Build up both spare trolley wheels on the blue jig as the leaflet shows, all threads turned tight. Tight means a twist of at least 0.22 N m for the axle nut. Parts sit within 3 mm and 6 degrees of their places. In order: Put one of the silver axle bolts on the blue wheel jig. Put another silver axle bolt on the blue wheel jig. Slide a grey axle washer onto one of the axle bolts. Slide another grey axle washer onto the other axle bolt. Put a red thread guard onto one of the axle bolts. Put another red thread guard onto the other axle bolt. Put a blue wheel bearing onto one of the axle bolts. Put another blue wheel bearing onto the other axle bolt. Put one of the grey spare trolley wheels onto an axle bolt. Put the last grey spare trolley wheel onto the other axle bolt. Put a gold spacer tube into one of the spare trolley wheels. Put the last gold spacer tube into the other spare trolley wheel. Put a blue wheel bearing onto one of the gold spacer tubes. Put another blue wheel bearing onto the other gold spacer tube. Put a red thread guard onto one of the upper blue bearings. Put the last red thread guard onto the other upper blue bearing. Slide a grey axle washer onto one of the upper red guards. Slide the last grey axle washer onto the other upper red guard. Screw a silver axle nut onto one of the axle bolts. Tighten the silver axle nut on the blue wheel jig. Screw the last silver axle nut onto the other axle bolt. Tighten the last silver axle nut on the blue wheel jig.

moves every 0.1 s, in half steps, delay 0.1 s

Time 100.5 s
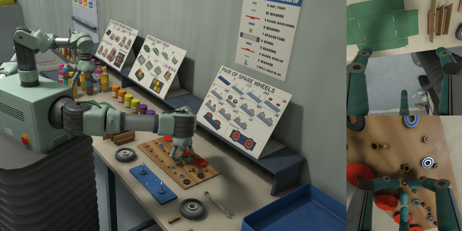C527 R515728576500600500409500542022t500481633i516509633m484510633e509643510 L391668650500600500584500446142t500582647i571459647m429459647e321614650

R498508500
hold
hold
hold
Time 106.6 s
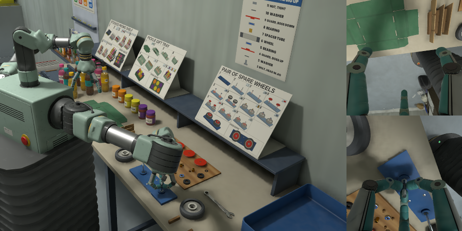C527 R493723520500600500409500542010t500487633i511506633m489506633e495639454 L391668650500600500584500446142t500582647i571459647m429459647e321614650

R498512500
R496512499
R496512499
R498510500
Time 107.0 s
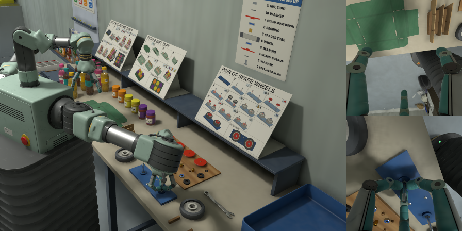C527 R493726520500600500409500542010t500487633i511506633m489506633e495639455 L391668650500600500584500446142t500582647i571459647m429459647e321614650

R498506500
R498502500
hold
hold
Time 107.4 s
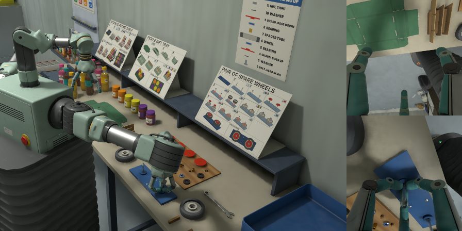C527 R493727520500600500409500542010t500487633i511506633m489506633e496639455 L391668650500600500584500446142t500582647i571459647m429459647e321614650

hold
Rt500502499i497499498m503499498
Rt500501500i499500500m501500500
Rt500498500i501501500m499501500
Rt500497500i503502500m497502500
Rt500495500i504502500m496502500
Rt500497500
Ri501501500
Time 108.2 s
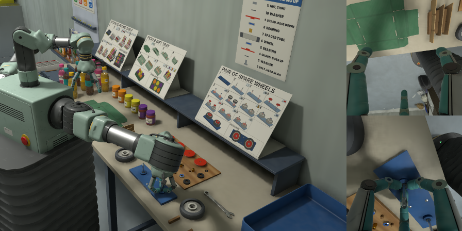C527 R493727520500600500409500542015t500485633i514508633m487508633e496639455 L391668650500600500584500446142t500582647i571459647m429459647e321614650

hold
R496490497
R496478497
R498462500
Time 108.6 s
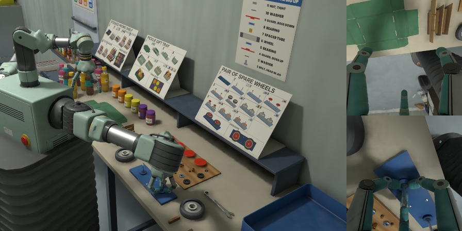C527 R493727520500600500409500542018t500483633i515509633m485509633e496639455 L391668650500600500584500446142t500582647i571459647m429459647e321614650

R498448500
R498442500
R496438497e488500486
R496438499e489504491
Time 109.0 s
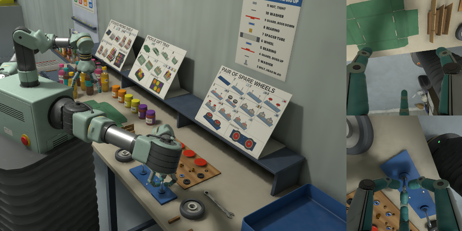C527 R493718520500600501409500542018t500483633i515509633m485509633e494638453 L391668650500600500584500446142t500582647i571459647m429459647e321614650

R496438499
R498450500
hold
hold
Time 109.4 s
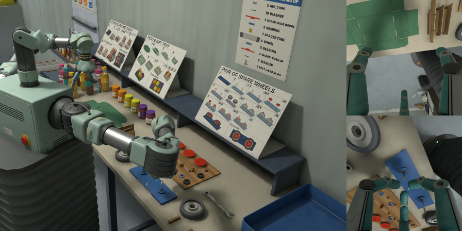C527 R493708520500600501409500542018t500483633i515509633m485509633e492639450 L391667650500600500584500446142t500582647i571459647m429459647e321614650

R498496500
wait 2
Rt500497502i502501502m498501502
Rt500484511i514508511m486508511
Rt500462516i534520516m466520516
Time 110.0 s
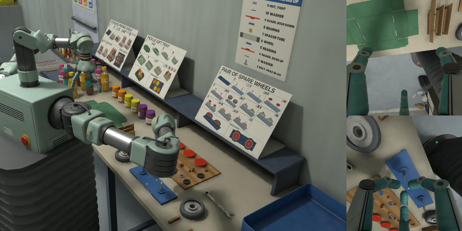C527 R493708520500600500409500542019t500482633i515509633m485509633e492639450 L391668650500600500584500446142t500582647i571459647m429459647e321614650

Rt500450512i548528511m452528511
Rt500456503i543524502m458525502
Rt500471497
hold
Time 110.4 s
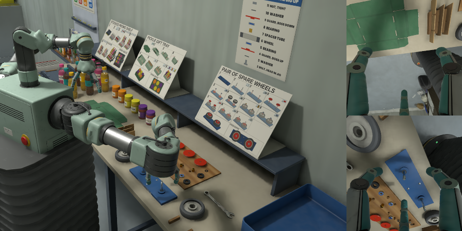C527 R493708520500600500409500542122t500432649i560535649m439535649e492639450 L391668650500600500584500446142t500582647i571459647m429459647e321614650

Ri503502499
Rt500498500m499500500
Rt500502500i497499500m502498500
R498496516t500514500i490494500m510494500
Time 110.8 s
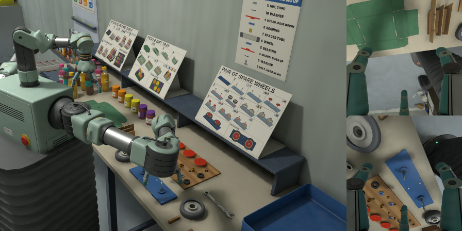C527 R493708520500600500409500542142t500418646i571541646m429541646e492639450 L391668650500600500584500446142t500582647i571459647m429459647e321614650

R499496536t500513500i490494500m510494500
R502498565t500510500i490494500m509495500
R503498585t500506500i490495500m509495500
R505498603i490494500m510494500
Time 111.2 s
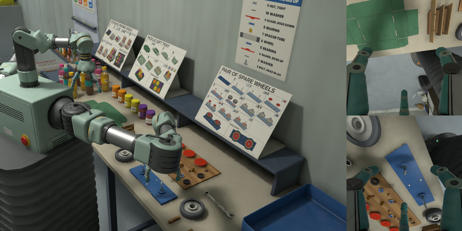C527 R494708527500600500409500542120t500432647i559534647m441534647e498638460 L391667650500600500584500446142t500582647i571459647m429459647e321614650

R505496614t500505500i490494500m510495500
R504496620t500506500i490494500m510495500
R504496622t500507500i490494500m510494500e537490630
R504496622t500508500i490494500m510494500e525490630
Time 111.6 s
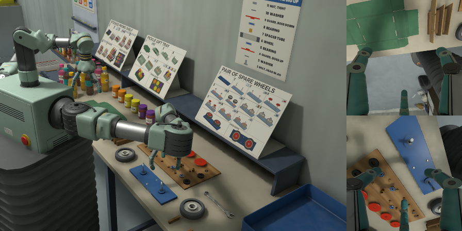C527 R495708548500600500409500542096t500439647i546527647m453528647e507637482 L391668650500600500584500446142t500582647i571459647m429459647e321614650

R504496622t500508500i496498500m509495500e517492629
R504496622t500509500i496498500m504497500e510498624
R506496622t500509500i497498500m503498500e502500623
R506496620t500509500e494502620
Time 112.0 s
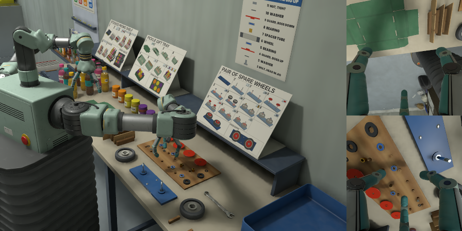C527 R496708568500600500409500542079t500448647i540523647m462522647e509635500 L391668650500600500584500446142t500582647i571459647m429459647e321614650

R506498620t500507499i488493498m512493498e486498621
R504498620t500502500i499500500m501500500e480504620
R504496622t500501500e472504619
R504496620e464506620
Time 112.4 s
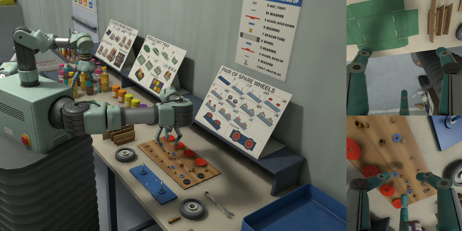C527 R498708593500600500409500542064t500457647i533519646m467519646e506635527 L391668650500600500584500446142t500582647i571459647m429459647e321614650

R506498620i502501500
R507510616
R506526610
R503544587
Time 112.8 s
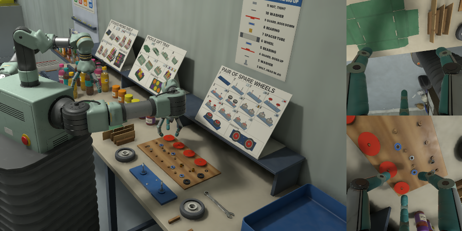C527 R500709612500600500409500542069t500457647i536521647m464521647e500636543 L391668650500600500584500446142t500582647i571459647m429459647e321614650

R502554563
R501550536
R502538518
R501520508
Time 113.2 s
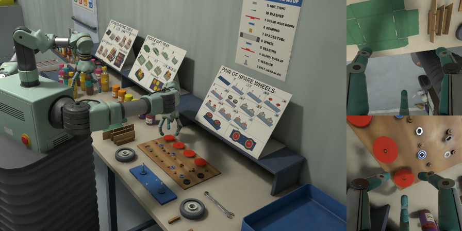C527 R500718626500600500409500542069t500457647i536521647m464521647e491643557 L391668651500600500584500446142t500582647i571459647m429459647e321614650

hold
hold
hold
L498498498
hold
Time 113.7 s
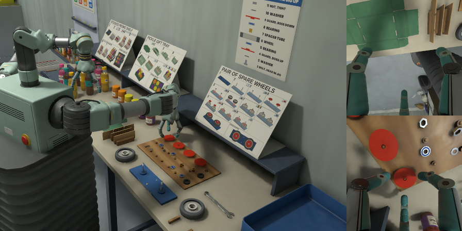C527 R500720628500600500409500542069t500457647i536521647m464521647e490645559 L391668650500600500584500446142t500582647i571459647m429459647e321614650

R499498494
hold
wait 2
R499504496
R496512497
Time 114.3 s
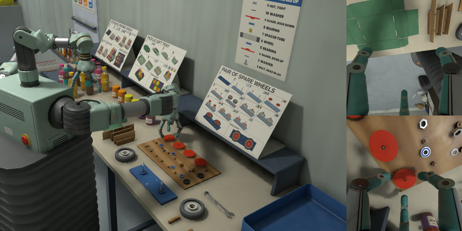C527 R500721627500600500409500542069t500457647i536521647m464521647e490645558 L391668650500600500584500446142t500582647i571459647m429459647e321614650

R496522497
R496528497
R498522498
R498512498
